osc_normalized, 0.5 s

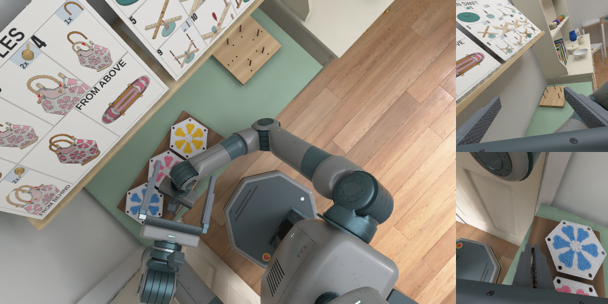R 476 117 94, -4 59 -80, 100 8 0, 5. L 465 -62 478, 35 -89 -29, -92 -27 -27, 128. Camera 382 -136 1201, 3 -4 -100, -84 -54 -1

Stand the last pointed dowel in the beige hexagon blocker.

[0.155, -0.685, 0.061, 0.004, 0.001, -0.527, 1.00, -0.001, -0.004, 0.000, 0.000, 0.000, 0.000, -1.00]
